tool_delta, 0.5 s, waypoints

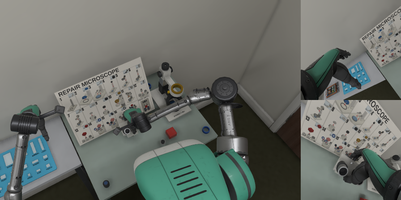R -71 1123 583, 0 100 0, -42 0 91, 60, tips 15 9 125, 24 84 125, 6 84 125, -10 41 58, -21 40 52. L -380 888 459, 0 100 0, 48 0 -88, 96, tips 15 12 123, 21 -106 124, 4 -106 125, -13 -107 122, -28 -104 102. Base. Camera 1229, 2 84 54, 100 -2 0

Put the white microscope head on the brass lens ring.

R437512417500500497485t503534493i499482498m499483497r499501499l500502499 L500501500 B500500500
